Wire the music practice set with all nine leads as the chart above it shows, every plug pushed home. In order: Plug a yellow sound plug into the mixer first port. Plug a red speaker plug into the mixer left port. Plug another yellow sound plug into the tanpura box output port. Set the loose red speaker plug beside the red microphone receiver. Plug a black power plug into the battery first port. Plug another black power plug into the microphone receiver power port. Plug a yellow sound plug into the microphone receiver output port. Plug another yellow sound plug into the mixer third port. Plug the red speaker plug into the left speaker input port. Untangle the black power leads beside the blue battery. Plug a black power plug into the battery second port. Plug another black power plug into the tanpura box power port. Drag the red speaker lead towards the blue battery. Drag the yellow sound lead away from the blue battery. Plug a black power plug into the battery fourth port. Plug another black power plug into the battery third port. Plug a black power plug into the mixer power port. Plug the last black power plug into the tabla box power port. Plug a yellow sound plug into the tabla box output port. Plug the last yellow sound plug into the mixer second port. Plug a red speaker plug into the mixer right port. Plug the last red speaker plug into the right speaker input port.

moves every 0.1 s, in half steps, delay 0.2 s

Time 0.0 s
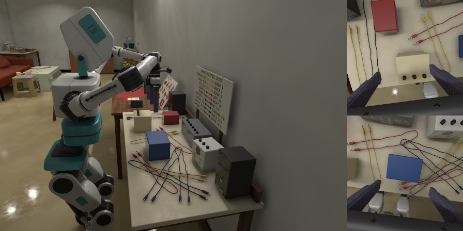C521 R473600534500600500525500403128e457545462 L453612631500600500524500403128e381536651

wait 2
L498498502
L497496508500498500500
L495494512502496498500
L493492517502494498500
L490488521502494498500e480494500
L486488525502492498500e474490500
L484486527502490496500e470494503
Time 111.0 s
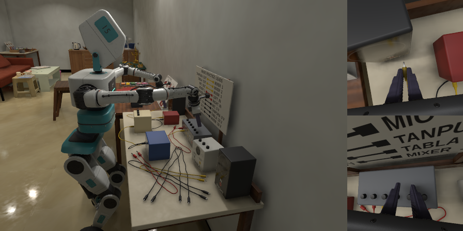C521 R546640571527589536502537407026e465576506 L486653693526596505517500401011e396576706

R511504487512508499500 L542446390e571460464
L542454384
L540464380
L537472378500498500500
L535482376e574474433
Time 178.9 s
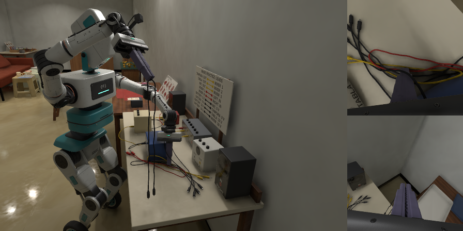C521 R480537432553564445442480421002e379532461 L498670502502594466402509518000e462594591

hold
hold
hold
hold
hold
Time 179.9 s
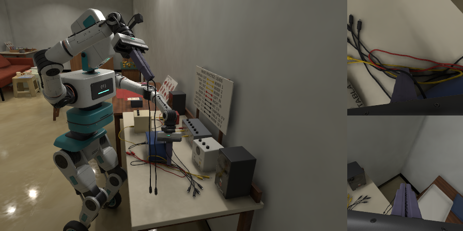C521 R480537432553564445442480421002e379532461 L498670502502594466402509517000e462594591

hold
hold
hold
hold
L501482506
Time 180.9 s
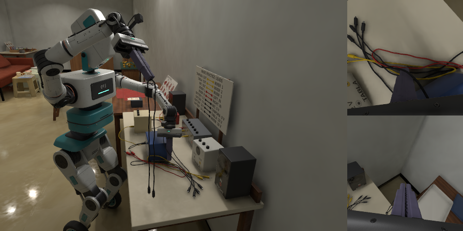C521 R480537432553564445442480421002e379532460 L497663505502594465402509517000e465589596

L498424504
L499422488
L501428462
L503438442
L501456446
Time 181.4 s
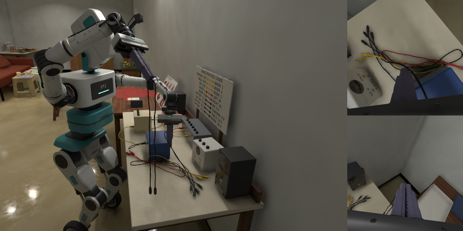C521 R480537432553564445442480421002e379532461 L498641506502594465402509517000e465578596

L501474462
L502488482
L501496494
hold
hold
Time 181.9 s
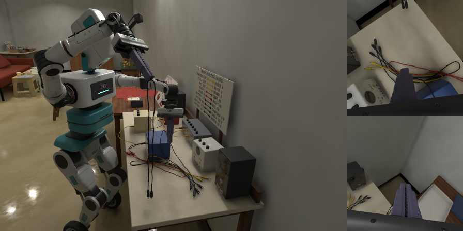C521 R479537431553564445442480421002e379532461 L498632496502594466402508518000e458575583

hold
hold
hold
hold
hold
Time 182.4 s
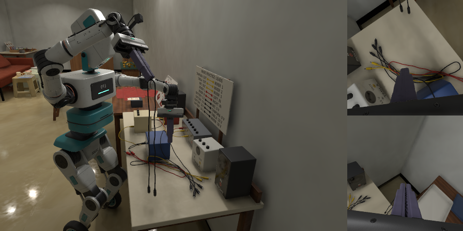C521 R480537432553564445442480421002e379532461 L498632495502594466402509518000e458575583

hold
hold
hold
hold
hold
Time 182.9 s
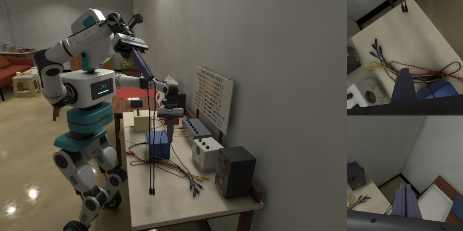C521 R480537432553564445442480421002e379532460 L498632495502594466402509518000e458575583

hold
hold
hold
hold
hold
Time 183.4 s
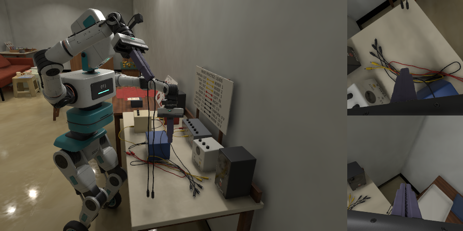C521 R480537432553564445442480421002e379532460 L498632495502594466402509518000e458575583

hold
hold
hold
hold
hold
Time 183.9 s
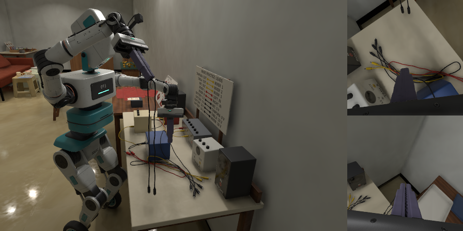C521 R480537432553564445442480421002e379532460 L498632495502594466402509518000e458575583

hold
hold
hold
hold
hold
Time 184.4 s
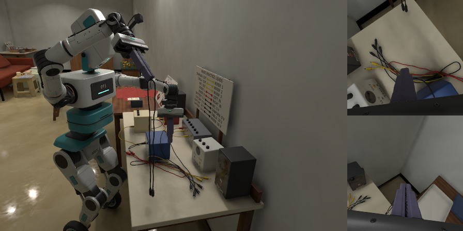C521 R480537432553564445442480421002e379532460 L498632495502594466402509518000e458575583

hold
hold
hold
hold
hold
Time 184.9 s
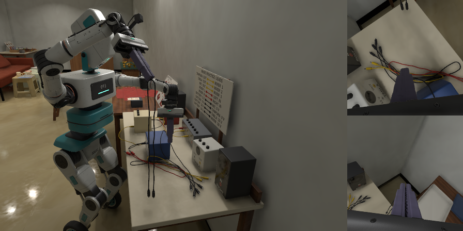C521 R480537432553564445442480421002e379532460 L498632495502594466402509518000e458575583

hold
hold
hold
hold
hold
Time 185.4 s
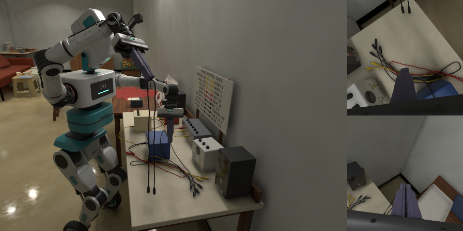C521 R480537432553564445442480421002e379532460 L498632495502594466402509518000e458575583

hold
hold
hold
hold
hold
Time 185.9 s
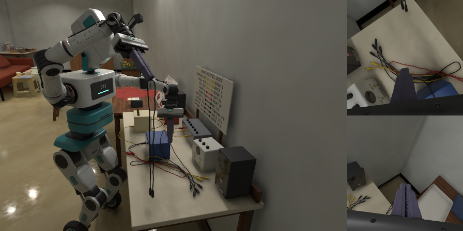C521 R480537432553564445442480421002e379532460 L498632495502594466402509518000e458575583

hold
hold
hold
hold
hold
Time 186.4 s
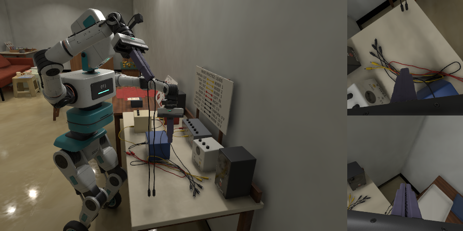C521 R480537432553564445442480421002e379532460 L498632495502594466402509518000e458575583

hold
hold
hold
hold
hold
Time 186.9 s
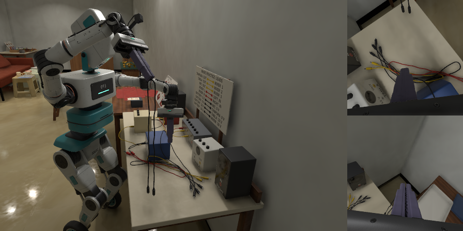C521 R480537432553564445442480421002e379532460 L498632495502594466402509518000e458575583

hold
hold
hold
hold
hold
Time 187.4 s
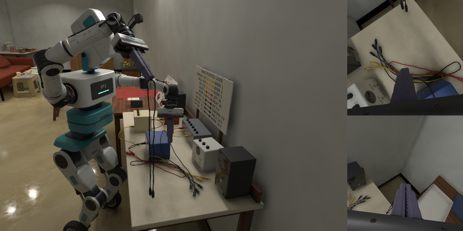C521 R480537432553564445442480421002e379532460 L498632495502594466402509518000e458575583

hold
hold
hold
hold
hold
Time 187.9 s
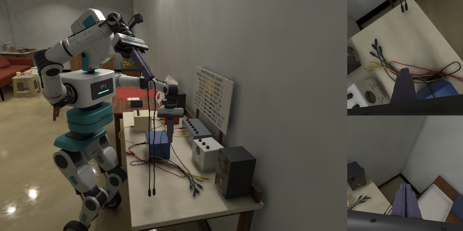C521 R480537432553564445442480421002e379532460 L498632495502594466402509518000e458575583

hold
hold
hold
hold
hold
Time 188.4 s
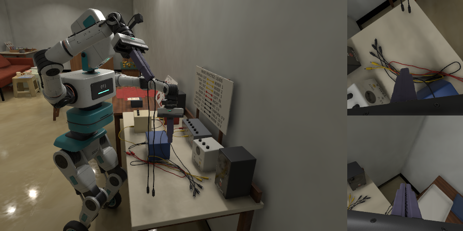C521 R480537432553564445442480421002e379532460 L498632495502594466402509518000e458575583

hold
hold
hold
hold
hold
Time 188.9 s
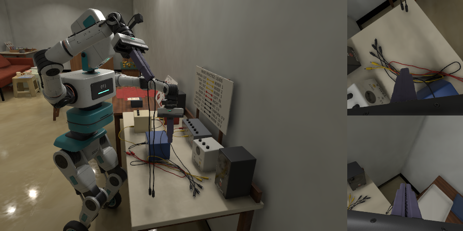C521 R480537432553564445442480421002e379532460 L498632495502594466402509518000e458575583

hold
hold
hold
hold
hold
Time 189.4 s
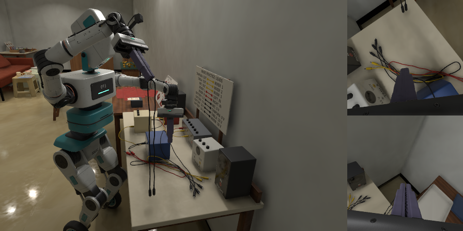C521 R480537432553564445442480421002e379532460 L498632495502594466402509518000e458575583

hold
hold
hold
hold
hold
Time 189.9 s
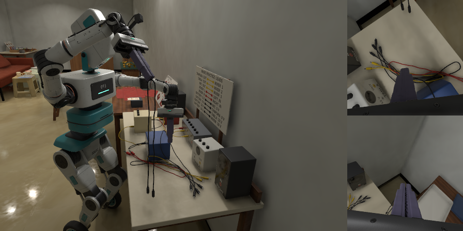C521 R480537432553564445442480421002e379532460 L498632495502594466402509518000e458575583

hold
hold
hold
hold
hold
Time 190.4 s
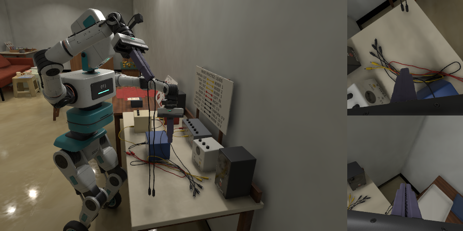C521 R480537432553564445442480421002e379532460 L498632495502594466402509518000e458575583

hold
hold
hold
hold
hold
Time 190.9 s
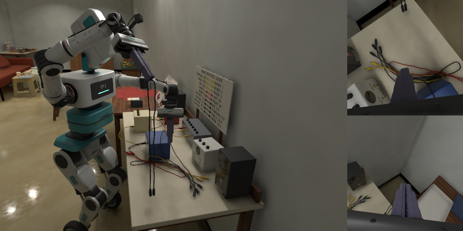C521 R480537432553564445442480421002e379532460 L498632495502594466402509518000e458575583

hold
hold
hold
hold
hold
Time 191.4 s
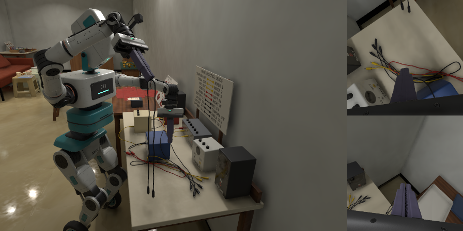C521 R480537432553564445442480421002e379532460 L498632495502594466402509518000e458575583

hold
hold
hold
hold
hold
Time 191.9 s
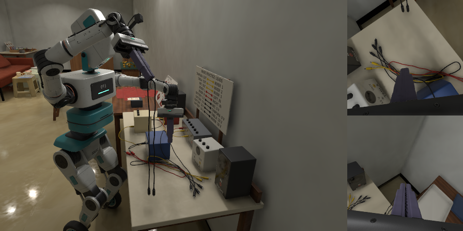C521 R480537432553564445442480421002e379532460 L498632495502594466402509518000e458575583

hold
hold
hold
hold
hold
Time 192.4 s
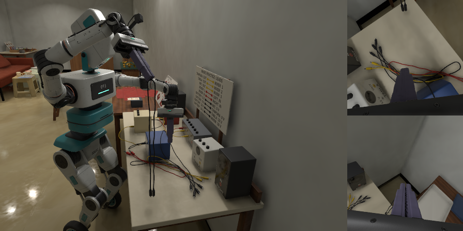C521 R480537432553564445442480421002e379532460 L498632495502594466402509518000e458575583

hold
hold
hold
hold
hold
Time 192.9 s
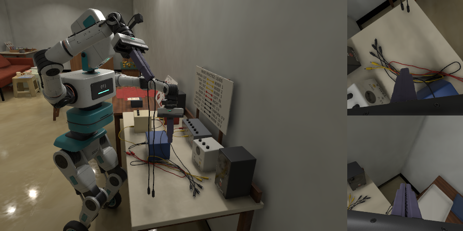C521 R480537432553564445442480421002e379532460 L498632495502594466402509518000e458575583

hold
hold
hold
hold
hold
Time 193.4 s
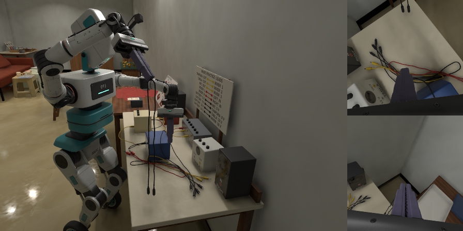C521 R480537432553564445442480421002e379532460 L498632495502594466402509518000e458575583

hold
hold
hold
hold
hold
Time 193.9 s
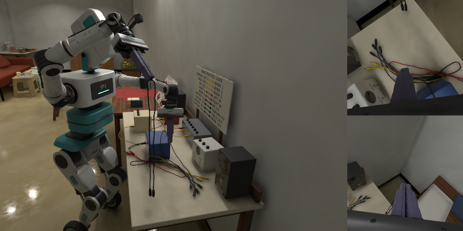C521 R480537432553564445442480421002e379532460 L498632495502594466402509518000e458575583

hold
hold
hold
hold
hold
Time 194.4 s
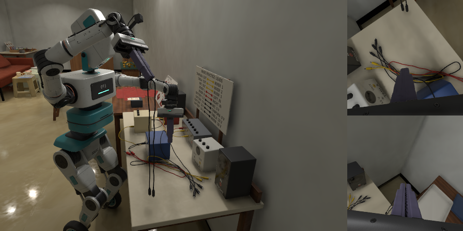C521 R480537432553564445442480421002e379532460 L498632495502594466402509518000e458575583

hold
hold
hold
hold
hold
